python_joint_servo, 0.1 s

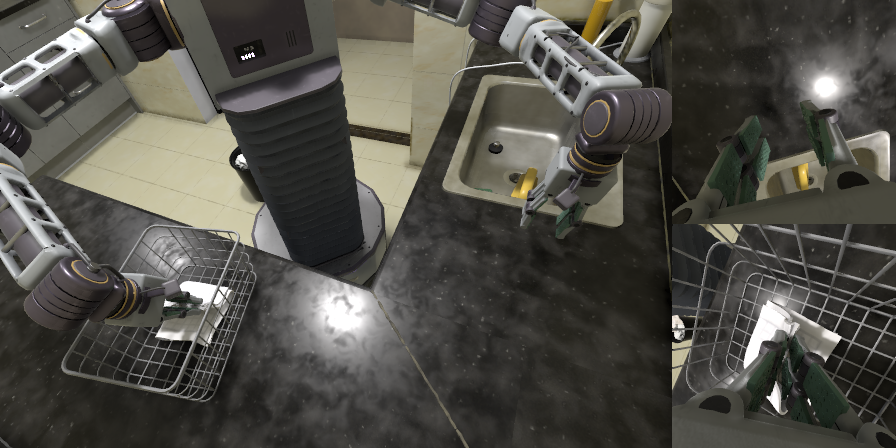R joints 87 59 -99 86 -72 87 -38, 556 -343 828, -27 23 -94, 83 -43 -34, 7. L joints 69 43 -63 66 77 -97 -24, 682 360 849, -7 -8 -99, -68 -73 11, 50. Torso joints 269. Camera 950 -80 1408, -61 10 -78, 34 93 -14
right.servo_j([1.514, 1.032, -1.720, 1.493, -1.255, 1.513, -0.657])
right.gripper.move(0.007)
left.servo_j([1.208, 0.751, -1.099, 1.148, 1.339, -1.691, -0.417])
left.gripper.move(0.050)
torso.move(0.269)

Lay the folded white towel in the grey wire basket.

right.servo_j([1.508, 1.020, -1.721, 1.472, -1.248, 1.521, -0.664])
left.servo_j([1.208, 0.750, -1.100, 1.146, 1.339, -1.691, -0.418])
